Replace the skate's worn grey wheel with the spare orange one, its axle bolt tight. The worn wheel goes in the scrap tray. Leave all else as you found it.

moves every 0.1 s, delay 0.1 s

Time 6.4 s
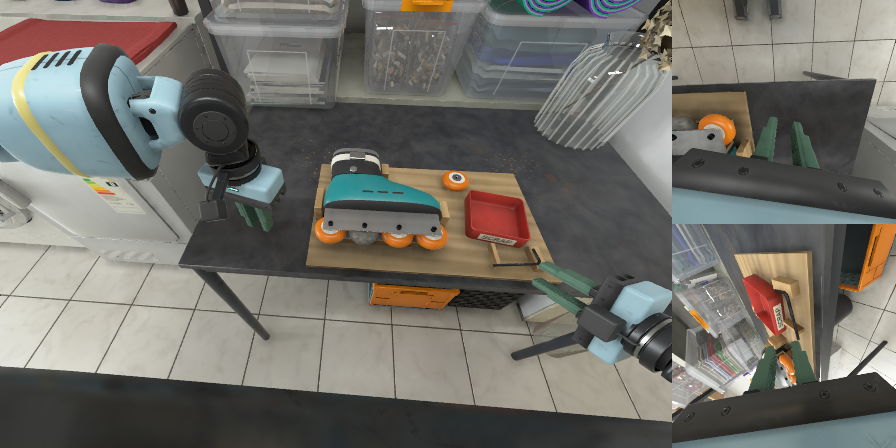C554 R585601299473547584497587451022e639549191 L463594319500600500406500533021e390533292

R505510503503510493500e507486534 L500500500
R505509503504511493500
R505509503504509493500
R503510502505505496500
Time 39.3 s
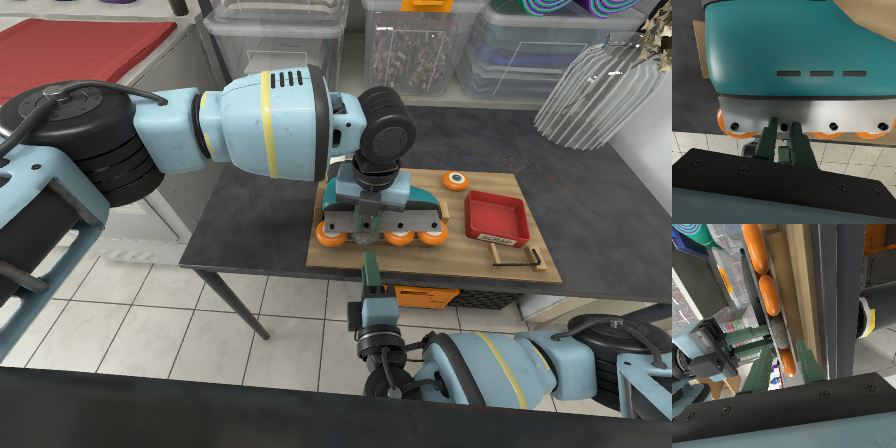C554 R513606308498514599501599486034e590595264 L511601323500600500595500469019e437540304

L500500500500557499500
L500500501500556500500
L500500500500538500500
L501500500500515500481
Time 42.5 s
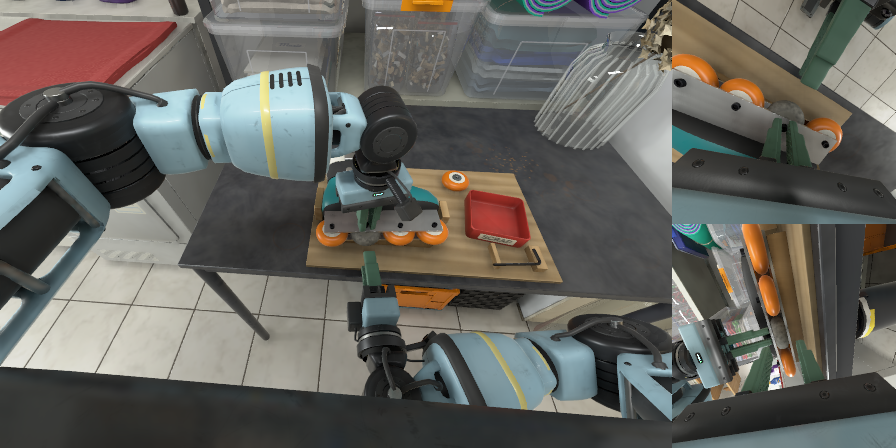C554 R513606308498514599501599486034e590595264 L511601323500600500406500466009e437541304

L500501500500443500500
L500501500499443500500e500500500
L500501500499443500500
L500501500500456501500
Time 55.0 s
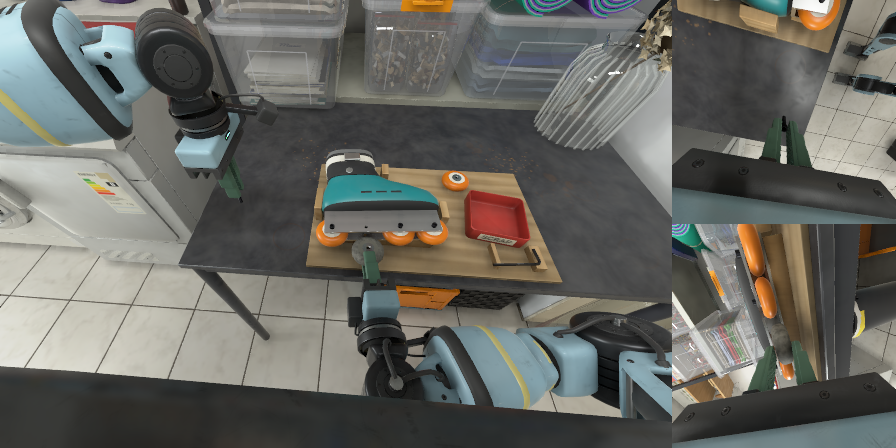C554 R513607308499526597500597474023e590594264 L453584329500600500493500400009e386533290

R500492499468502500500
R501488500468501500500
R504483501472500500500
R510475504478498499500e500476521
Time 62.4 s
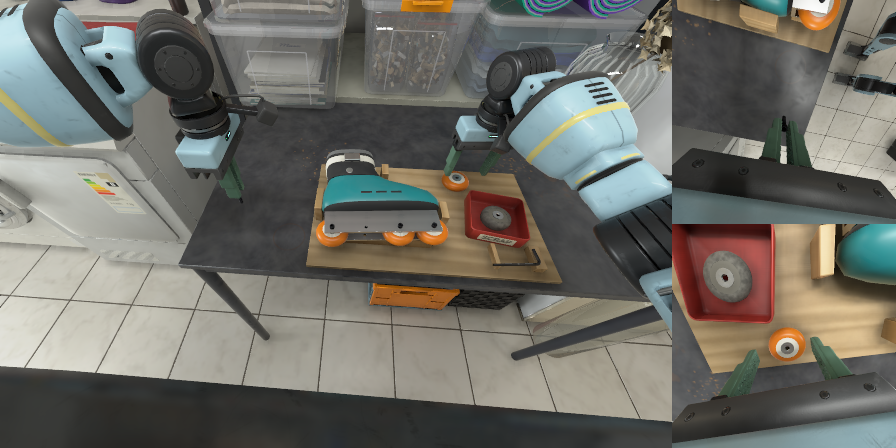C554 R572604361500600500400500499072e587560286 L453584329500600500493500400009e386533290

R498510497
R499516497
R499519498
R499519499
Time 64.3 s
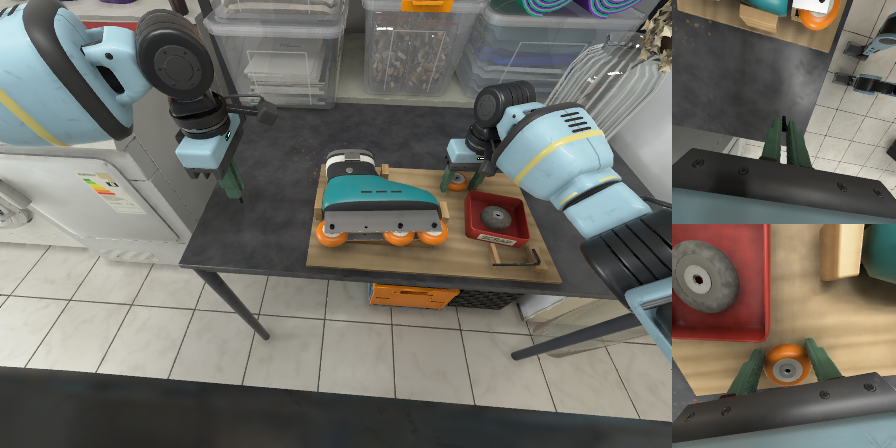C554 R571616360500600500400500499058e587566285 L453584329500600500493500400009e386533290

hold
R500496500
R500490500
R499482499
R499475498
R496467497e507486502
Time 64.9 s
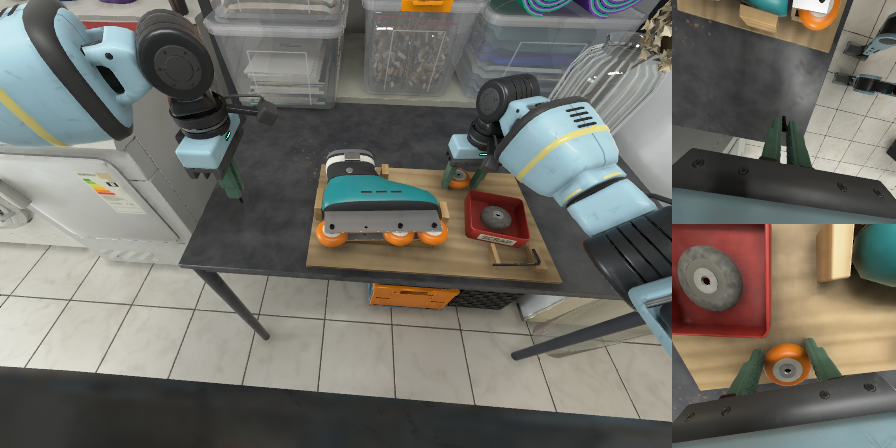C554 R571612360500600500400500499058e588564285 L453584329500600500493500400009e386533290

R492462493
R485463486
R480469481e509493498
R473479475e513492496
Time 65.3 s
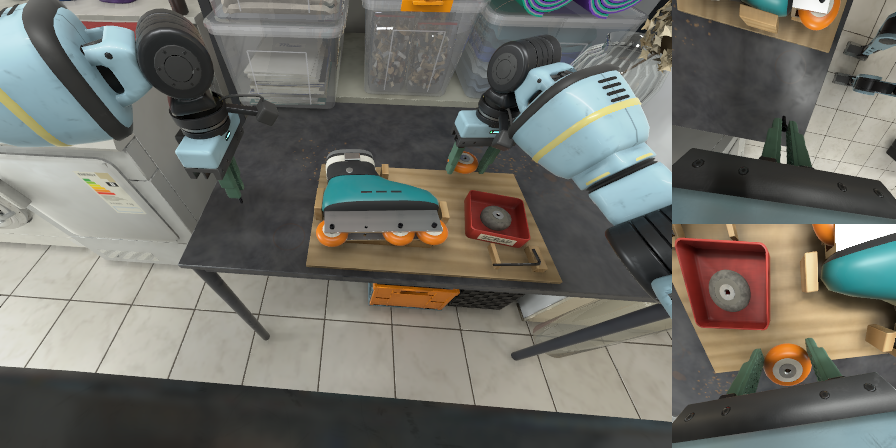C554 R568597357500600501400500499058e591560285 L453584329500600500493500400009e386533290

R467489469e515491495
R463496465e514490496
R462499464e511486498
R462501463499500501500e507488499
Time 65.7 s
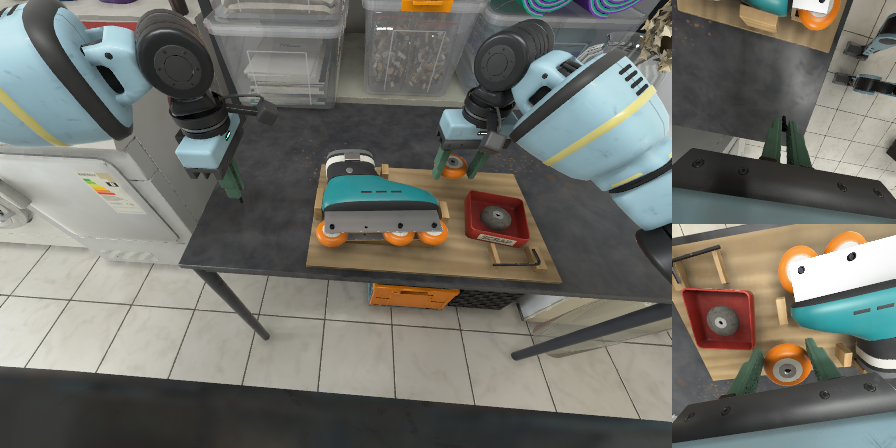C554 R554590344501600501400501499058e597556283 L453584329500600500493500400009e386533290

R461501463e502489501
R462504464e496496503
R462506465499500501500e491504504
R462510464e489509504
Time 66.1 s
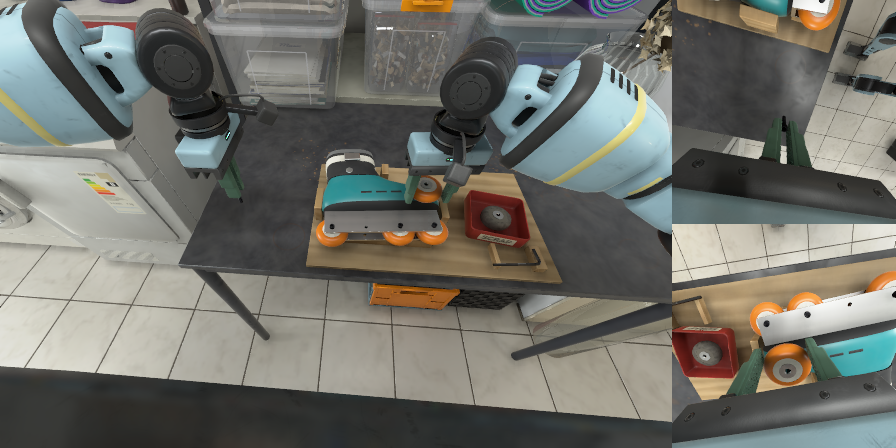C554 R538591329501600501400501499058e598552284 L453584329500600500493500400009e386533290

R463512465
R466514469
R470516472
R475519477
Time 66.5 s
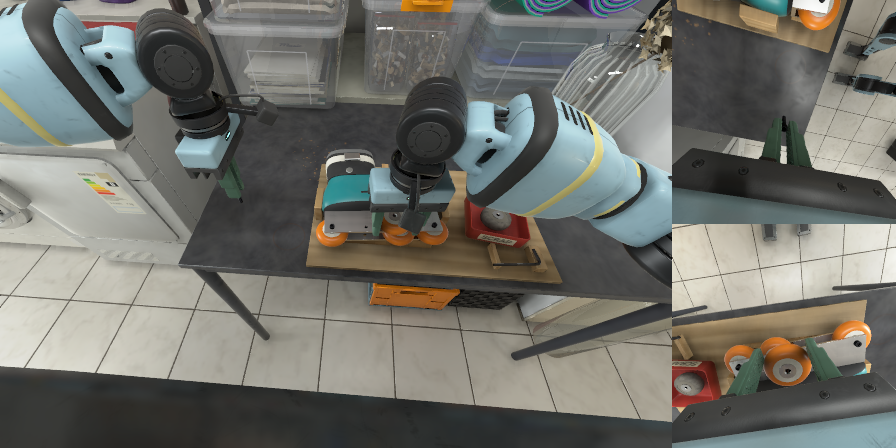C554 R523596315501600500400501499058e592556286 L453584329500600500493500400009e386533290

R481519482
R487519487499500501500
R492516492
R496512497
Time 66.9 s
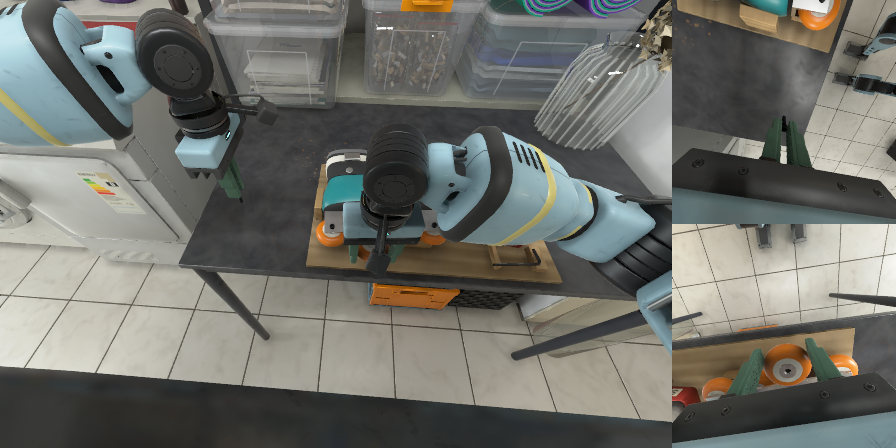C554 R514604306500600500400500499058e587562286 L453584329500600500493500400009e386533290

R499507499
R500503500
hold
hold
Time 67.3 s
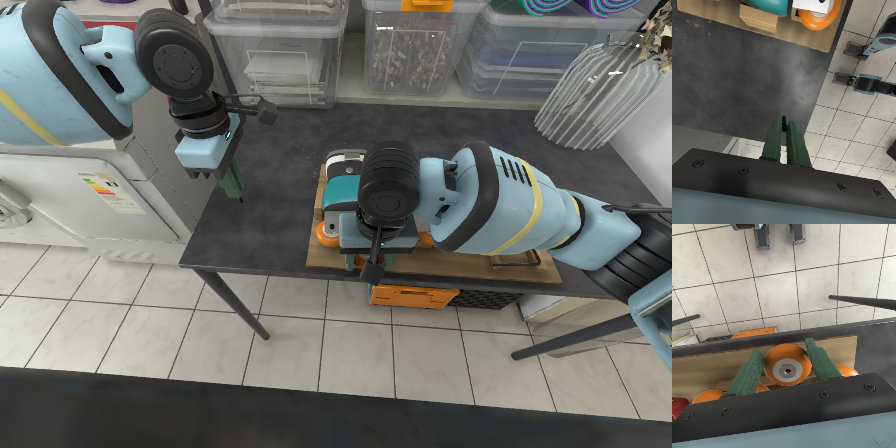C554 R513608305500600499400500499058e586564285 L453584329500600500493500400009e386533290

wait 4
R500500500
hold
R500500502
R500500504
R500499507501500500500
R500499510
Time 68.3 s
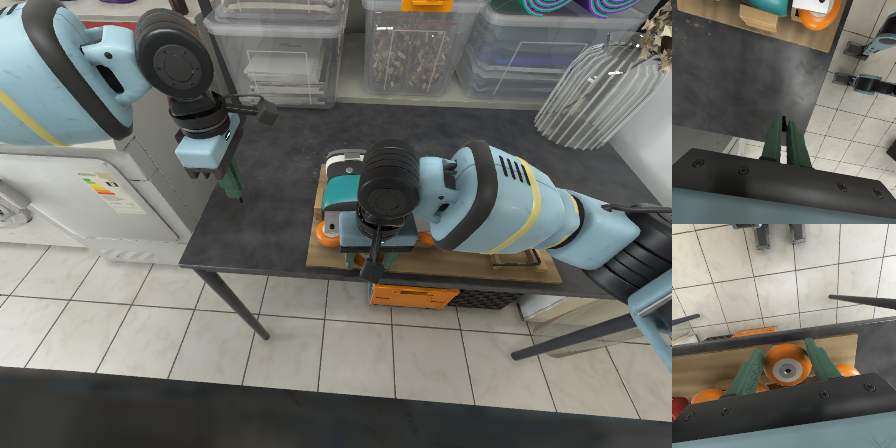C554 R513608306500600499400500499058e586564286 L453584329500600500493500400009e386533290

R500500512
R499500512
R499500512
R500500512
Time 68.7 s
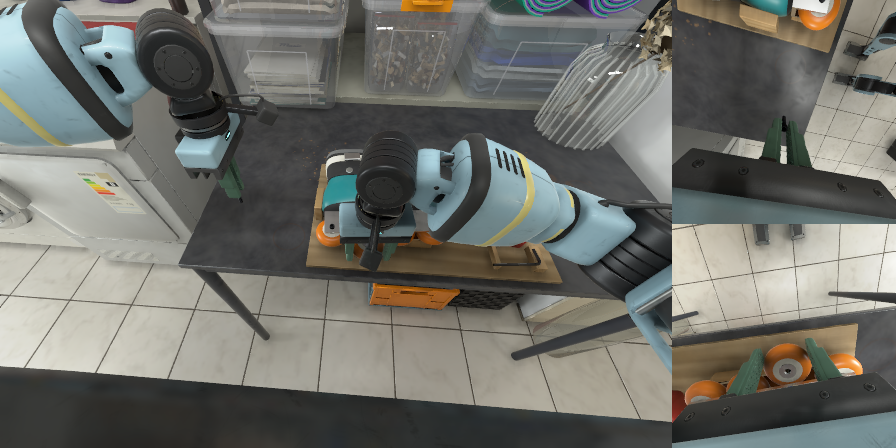C554 R513608311500600500400500499058e585564286 L453584329500600500493500400009e386533290

R500500510
R500500507
hold
hold
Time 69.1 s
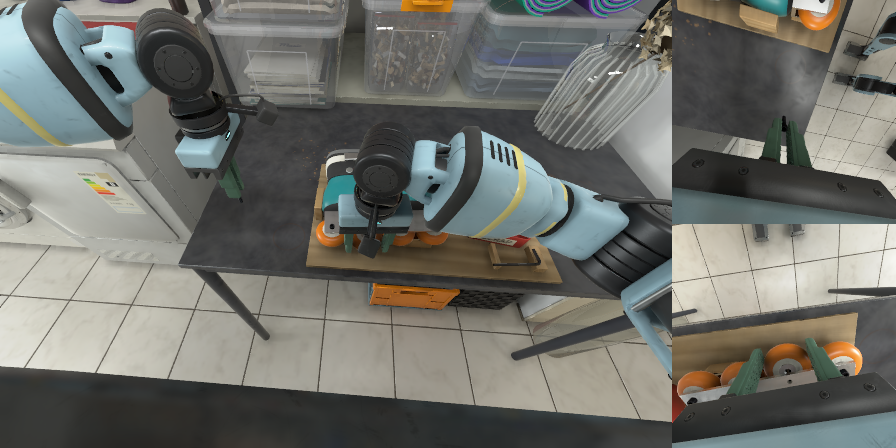C554 R513608315500600500400500499058e583563287 L453584329500600500493500400009e386533290

hold
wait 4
R500500500500500500510
R500500500500500500504
hold
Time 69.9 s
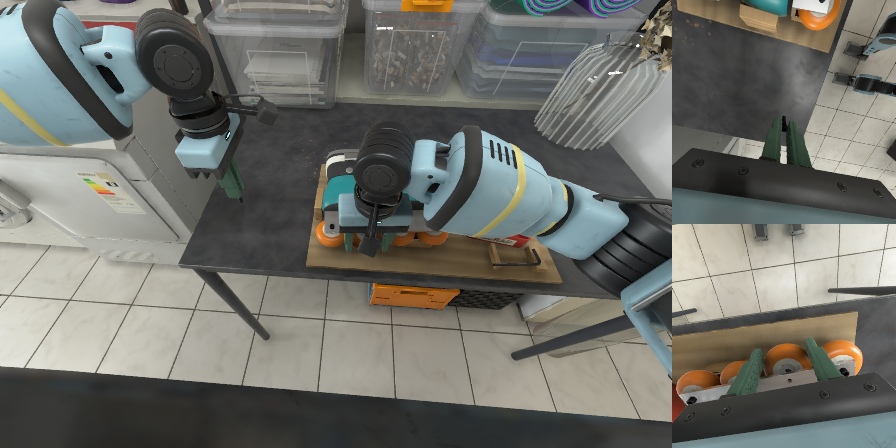C554 R513608315500600500400500499060e584563287 L453584329500600500493500400009e386533290

hold
R500500499
R500500497
R500500494e502497500
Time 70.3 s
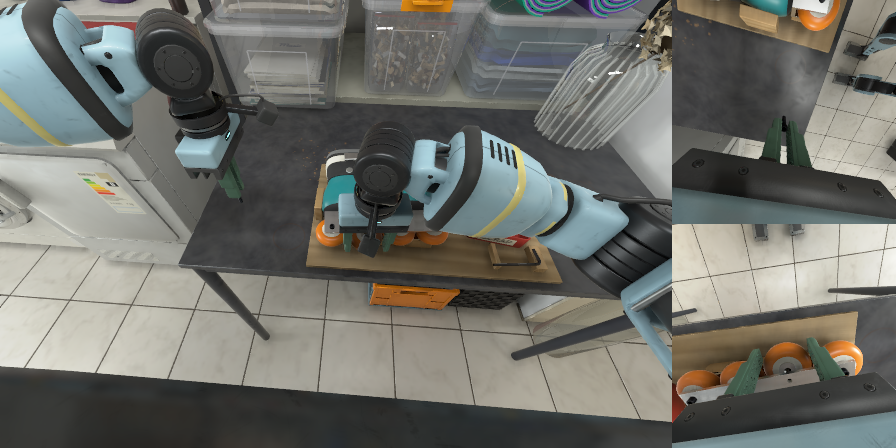C554 R513608315500600500400500499062e584563287 L453584329500600500493500400009e386533290

R501500491
R501499491
R500500493
R499500495
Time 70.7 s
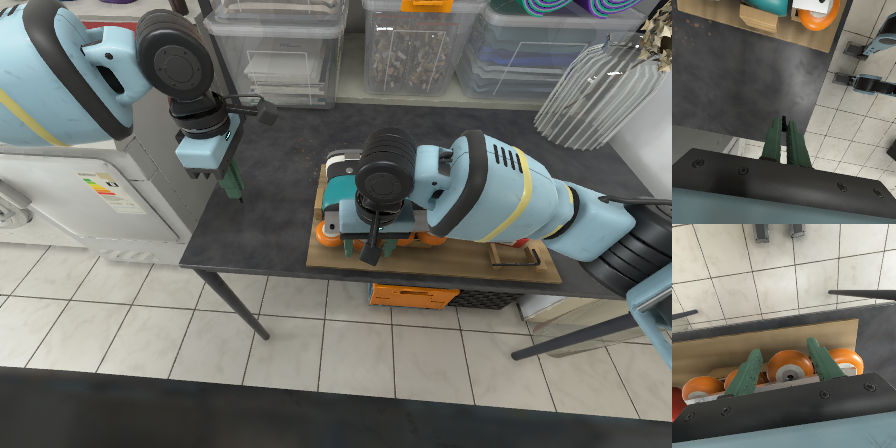C554 R513608312500600500400500499062e585563286 L453584330500600500493500400009e386533290

hold
hold
R500500500500500500474
hold
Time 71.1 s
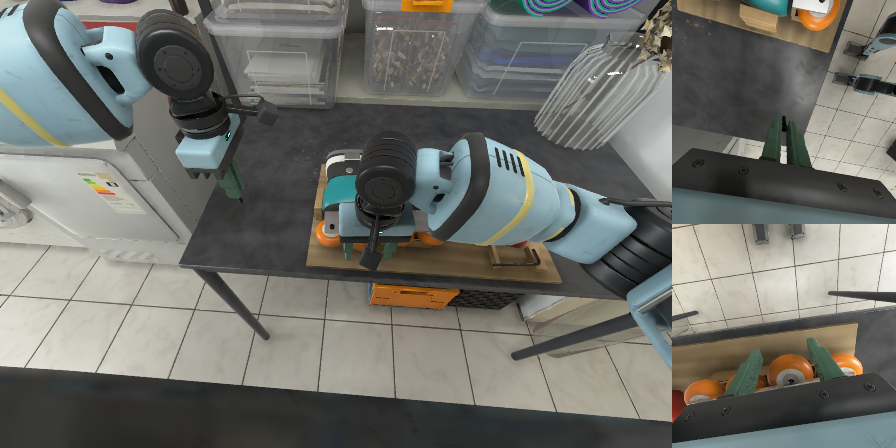C554 R513608311500600500400500499062e585563286 L453584330500600500493500400009e386533290

hold
hold
hold
R500500501
R500500503
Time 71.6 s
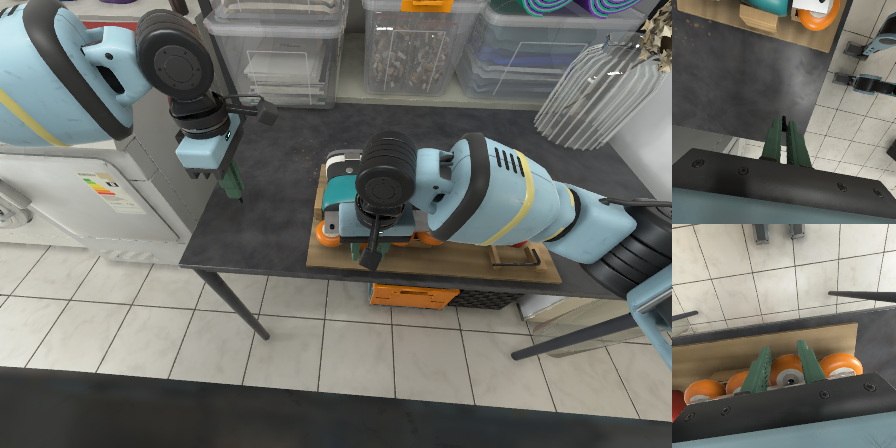C554 R513608311500600500400500499036e585563286 L453584330500600500493500400009e386533290

R500500504
R500500505
R500500506
R500500506
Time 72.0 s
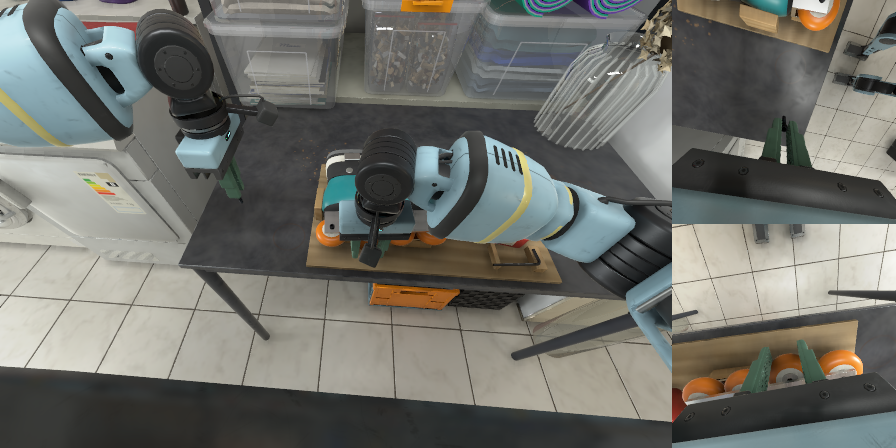C554 R513608312500600500400500499036e585563286 L453584330500600500493500400009e386533290

R500500504
R500500503
hold
hold
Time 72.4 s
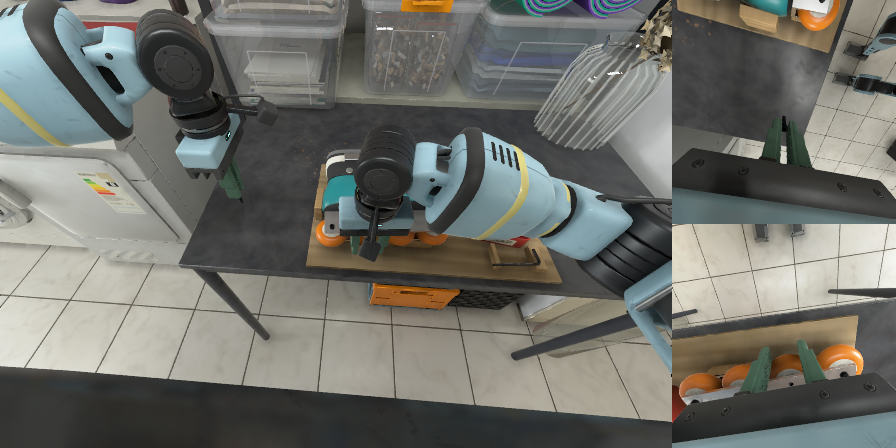C554 R513608314500600500400500499036e584563287 L453584330500600500493500400009e386533290

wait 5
R500499497
R500499492499500501497
R501499484497499506500
R504498477496497512497
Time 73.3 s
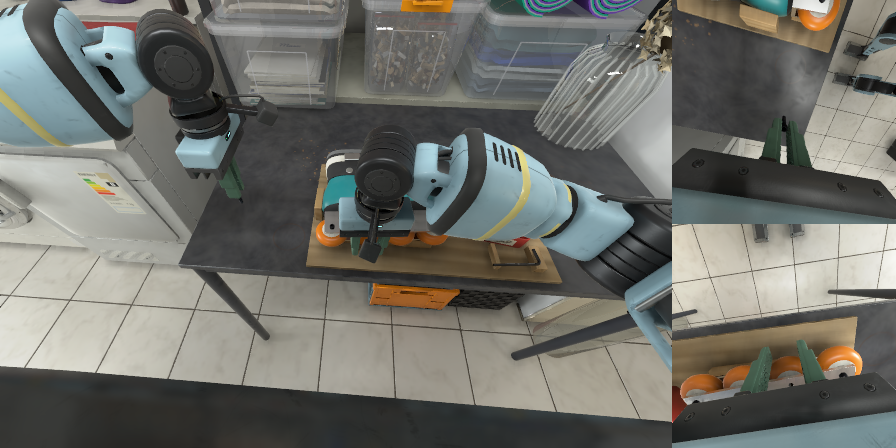C554 R513608313499600500400499499033e585563286 L453584329500600500493500400009e386533290

R514497476499492513500
R526496479504487511497
R537496486511482509500
R545497492518478508496
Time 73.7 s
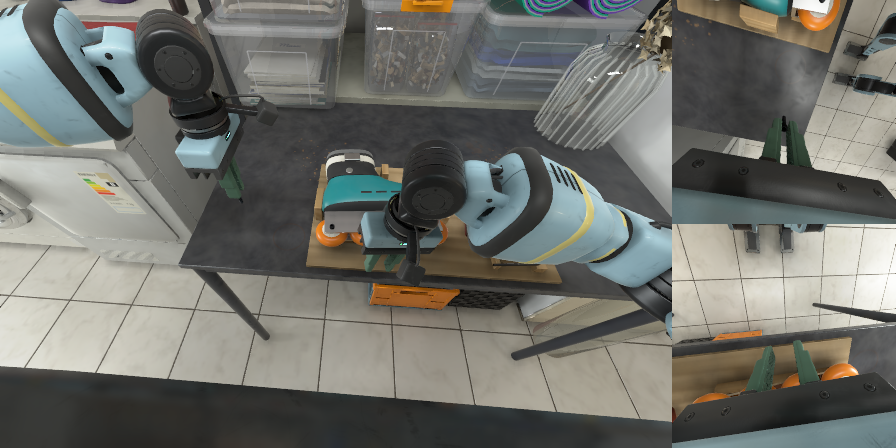C554 R519607303483598499402483487027e599566278 L453584329500600500493500400009e386533290

R548497496524476509500e563489444
R545497496527476509500e561484434
R536496497526479508500 L505500499
R527496498523482506500 L511500499
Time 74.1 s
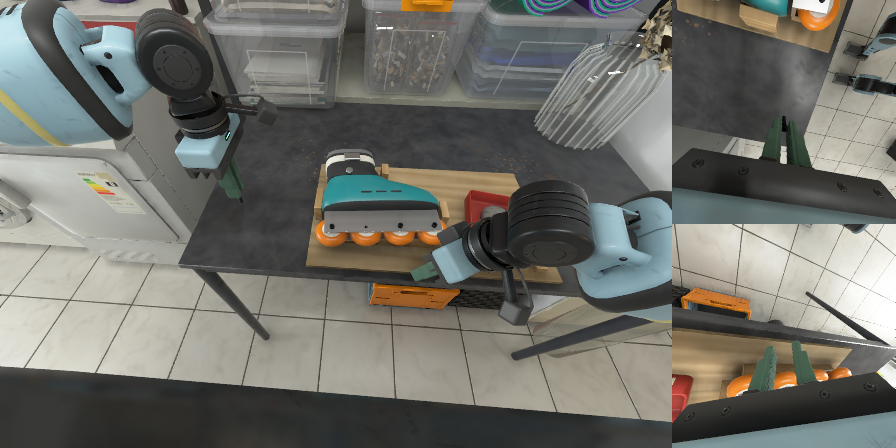C554 R538606301467592522416482449023e625562255 L453584329500600500493500400009e386533290

R523497499521484505500 L520501498
R522498499520485505500 L528502497
R521498499521486502500 L537502495e526498514
R520499500522488499500 L543502495e531497515
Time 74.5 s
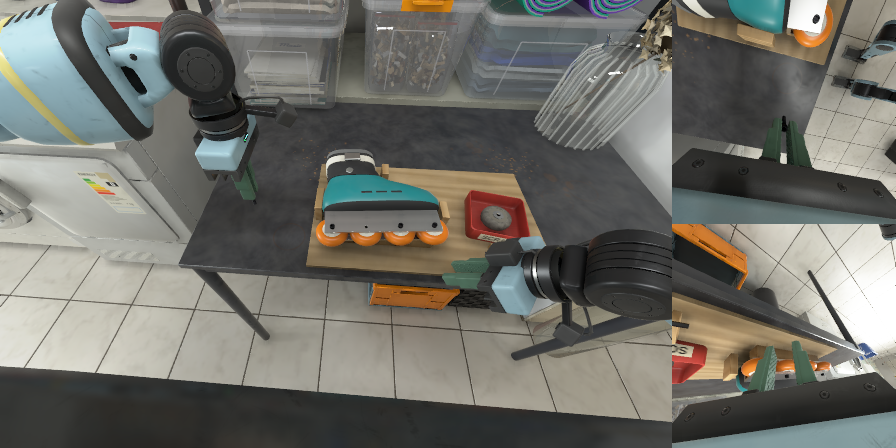C554 R549604300452578539433496426023e637555233 L461584328500600500493500400009e392533293

R519499500523489498500 L545502495e535498515
R519499500523489497500 L544502494e535499513
R517499500519492496500 L533501495
R514500500514495495500 L520500498
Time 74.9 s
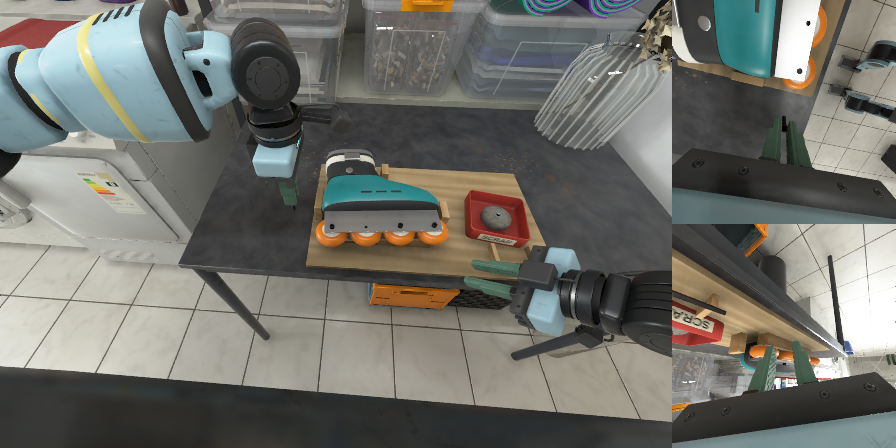C554 R558604300446564554448525418023e641547219 L480585326500600500493500400009e407532299

R511501501512497494500 L513501499
R510501501512498494500 L513501499
R511500500512498494500 L514501498
R512500500512497494500 L513500498
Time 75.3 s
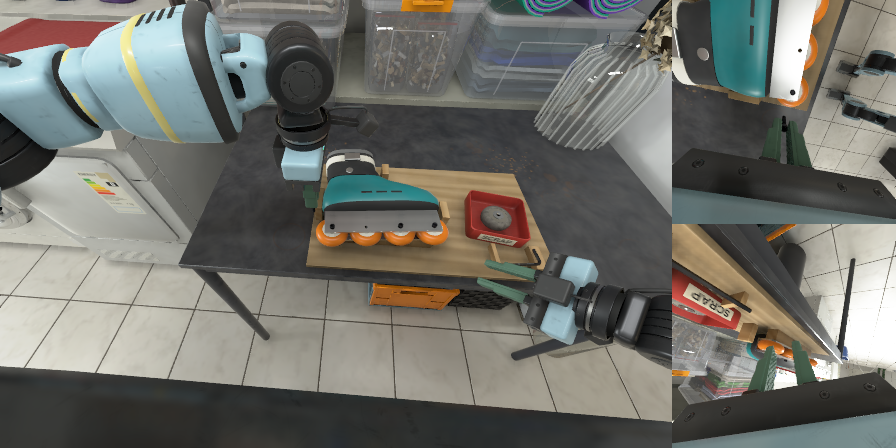C554 R563604300448557563456546423023e642544214 L487586325500600500493500400009e414533301

R511501500512497493500 L513500498
R513503500511499490500 L514501498
R515502500511501488500 L516502498
R517501500512502487500 L516502498
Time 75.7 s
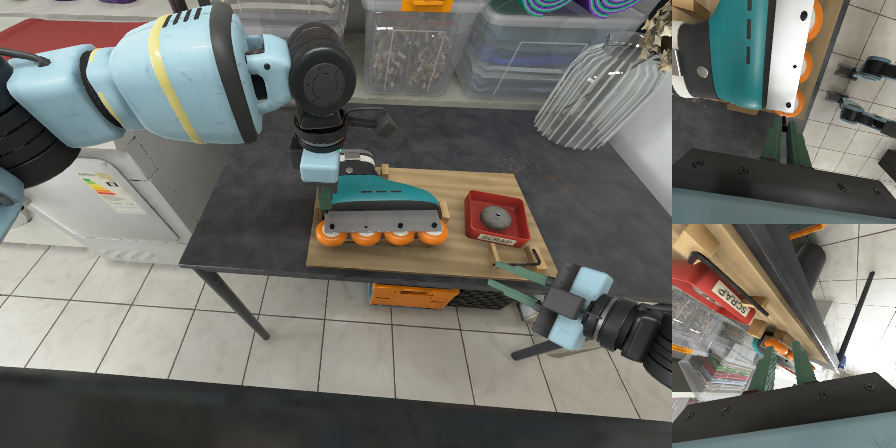C554 R569605300452551571465563431023e642541211 L493586324500600500493500400009e419533302

R517501500513502487500 L517501498
R519502501513503485500 L518501498
R528503502514508478500 L522504499e519498501
R535504501515513472500 L525506498
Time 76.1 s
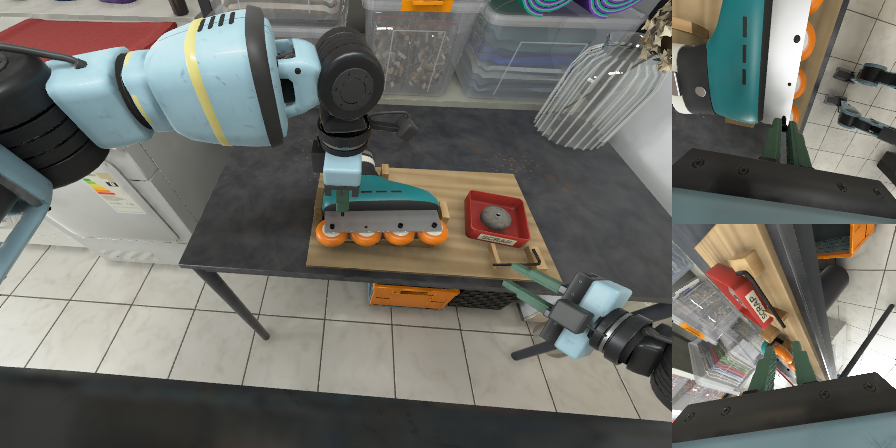C554 R576605300464546582477581445023e642540209 L501586323500600500493500400009e426534303

R531506501512512475500 L522507499
R522509501507508483500 L516507499
R511509502504504492500 L510506500
R503507502 L506504500
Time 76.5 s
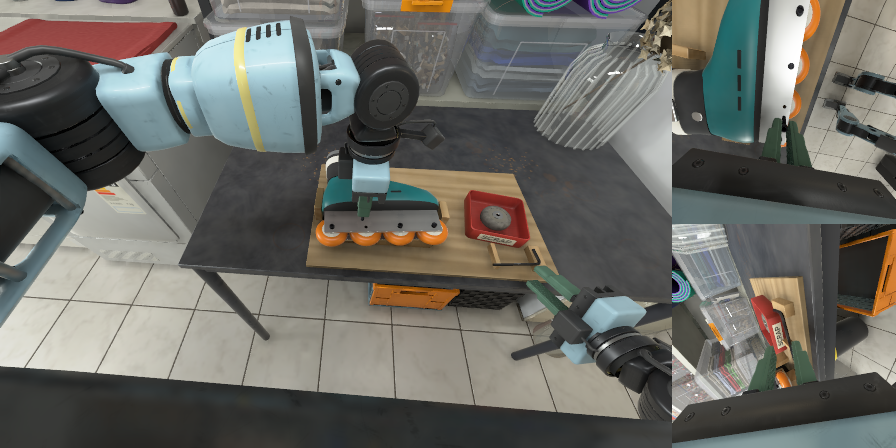C554 R589607301492539592501592461023e642542210 L510589323500600500493500400009e435534304

R500504501500500499500 L503502500
hold
R500500500
hold
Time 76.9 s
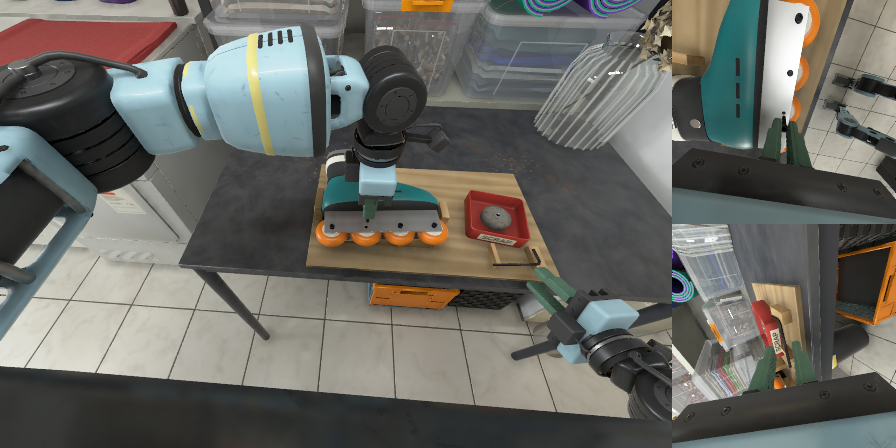C554 R590609301494537593503593463023e642544211 L511590323500600500493500400009e436535304

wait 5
L500503500
L500506500
L500509500
L500511500
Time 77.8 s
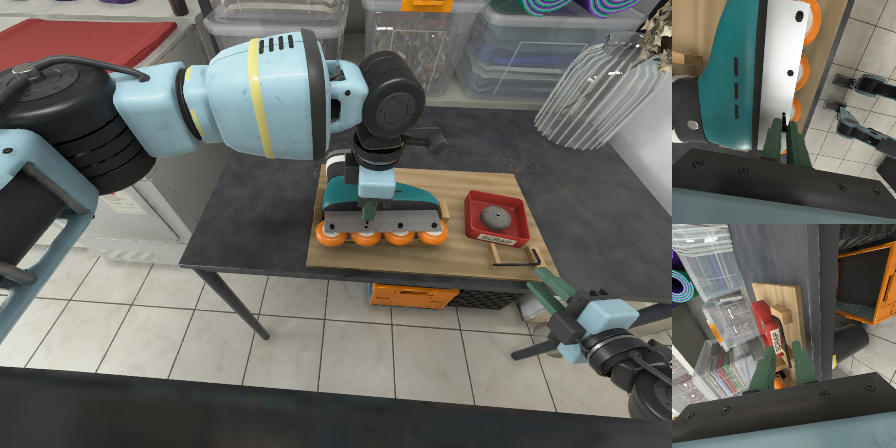C554 R590609301494538593503593463023e642544211 L511592323500600500493500400009e436536304

L500510500
L500508501
L500506500
L500504500
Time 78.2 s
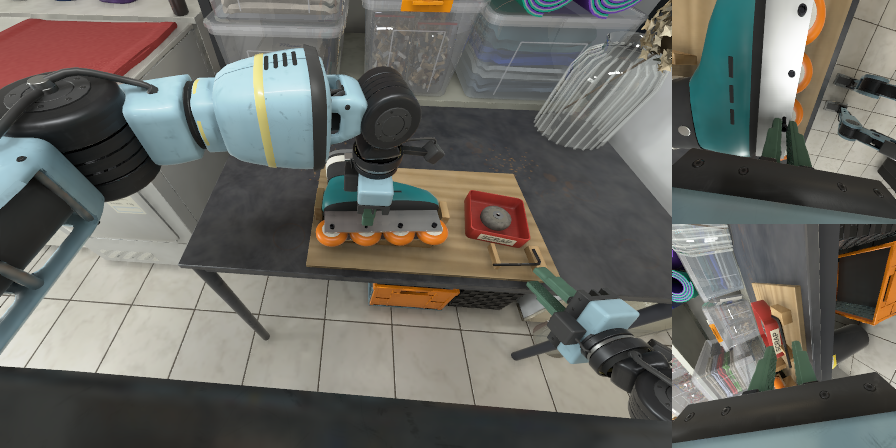C554 R590609301494538593503593463023e642544211 L511596323500600500493500400009e436538304

L500502500
hold
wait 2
L500501500
L500504500
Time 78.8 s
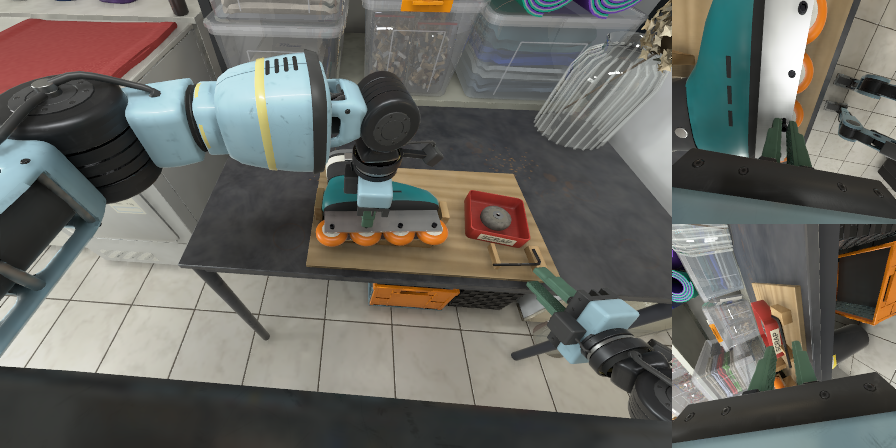C554 R590609301494538593503593463023e642544211 L511597323500600500493500400009e436539304

L500507499
L500508499
L500508500
L500507500
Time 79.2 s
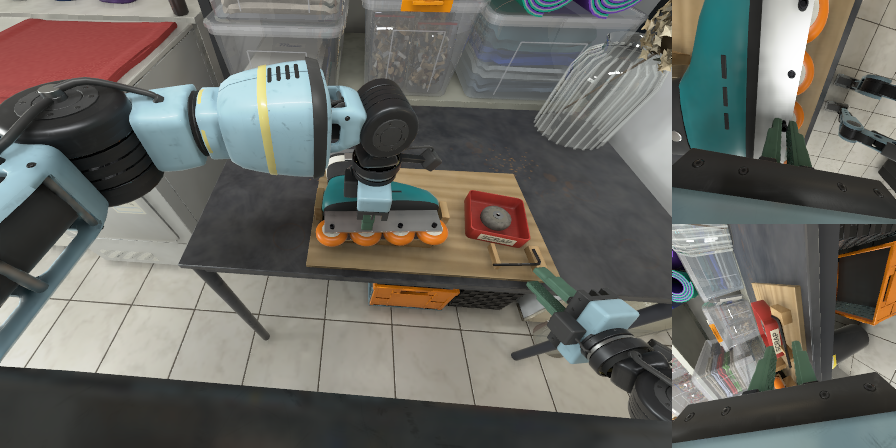C554 R590609301494538593503593463023e642544211 L511599323500600500493500400009e436540304

L500505500
L500503500
hold
L500502500500504500500
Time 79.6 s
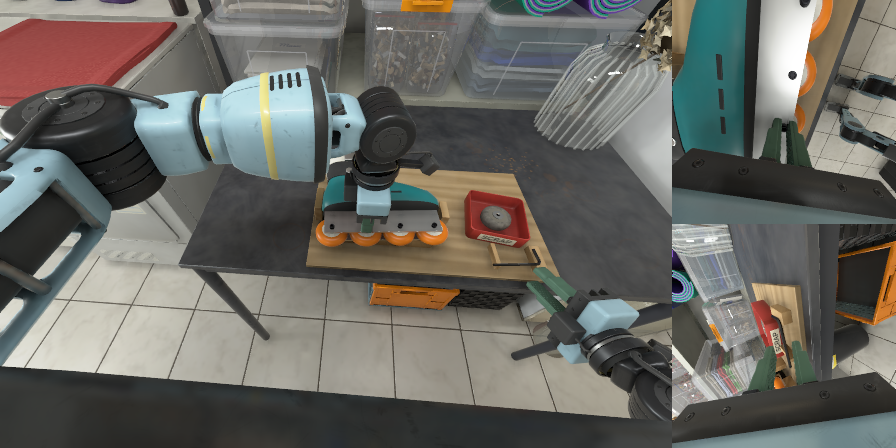C554 R590609301494538593503593463023e642544211 L511601323500600500493500400009e437541304

L500502500500524500500e500497500
L500502500500546500500
L500502500500555500500
L500502500500557499500e499500500
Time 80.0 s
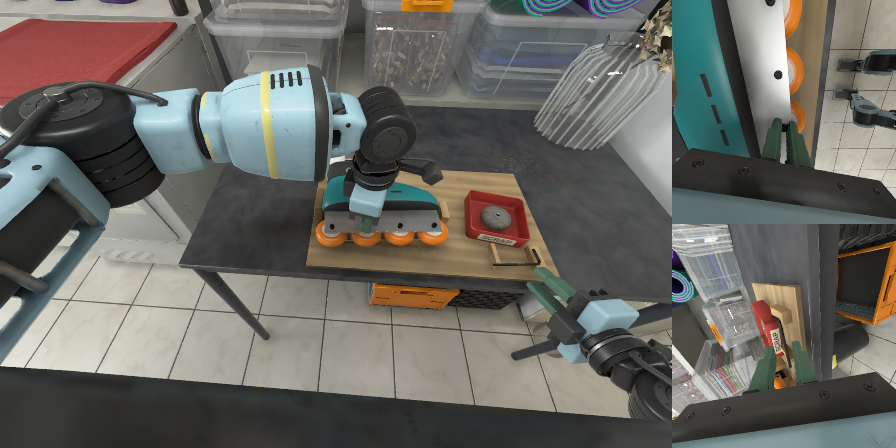C554 R590609301494538593503593463023e642544211 L511601323500600500460500408009e437541304

L500501500500558499500
L500501500500558500500
L500501500500558500500e501500500
L500501500500558499500
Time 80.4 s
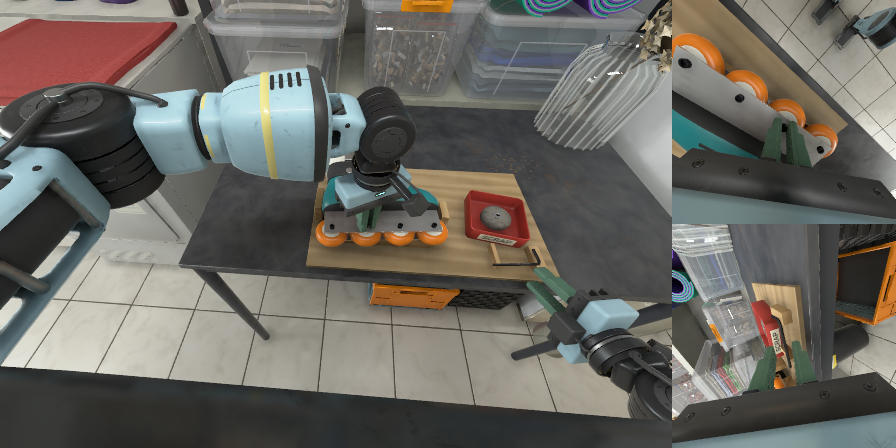C554 R590609301494538593503593463023e642544211 L511601323500600500405500470009e437541304

L500501500500558499500
L500501500501557500500e500499500
L500501500501557500500
L500501500500557500500e501498500
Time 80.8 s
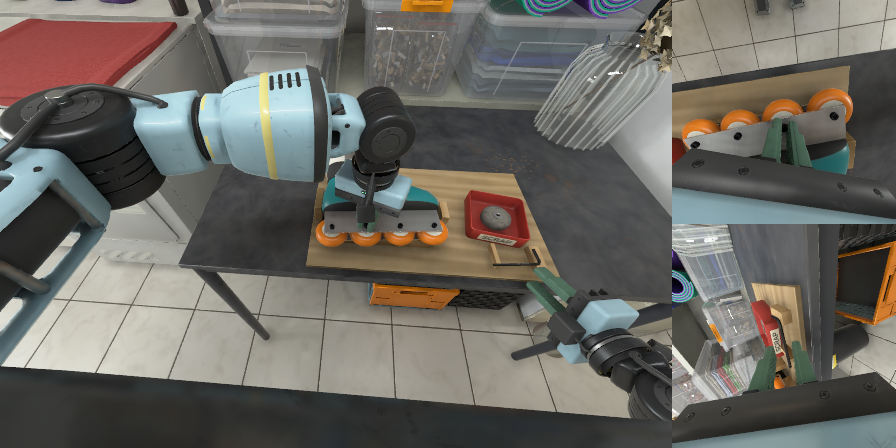C554 R590609301494538593503593463023e642544211 L511601323500600500415500553009e437541304

L500501500500557500500
L500501500500557500500
L500501500500557500500e500500500
L500501500500557499500
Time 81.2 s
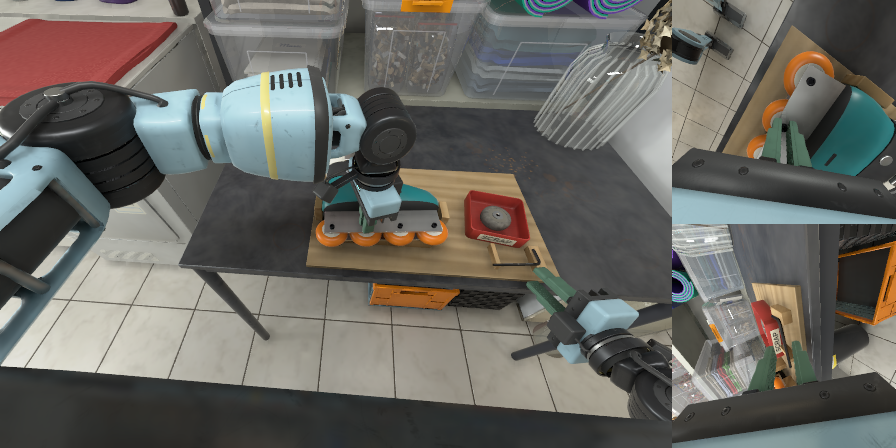C554 R590609301494537593503593463023e642544211 L511602323500600500474500596009e437541304

L500501500500557499500
L500501500500557500500e501499500
L500501500500558500500
L500501500500558500500
